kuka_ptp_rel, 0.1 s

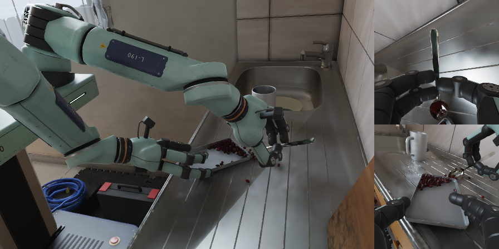R joints 14 63 14 126 135 65 -152, 632 9 27, 68 60 -42, 69 -72 10, 86, tips 0 -60 176, 15 31 176, -15 65 178. L joints -50 98 -75 58 13 52 90, 840 44 57, 48 48 -74, 1 -84 -54, 0, tips 0 11 159, 15 -10 161, -15 -8 160. Torso joints 540. Camera 865 -605 469, -32 82 -47, 94 31 -11

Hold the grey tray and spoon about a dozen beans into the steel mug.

R: GRIP(70.9)
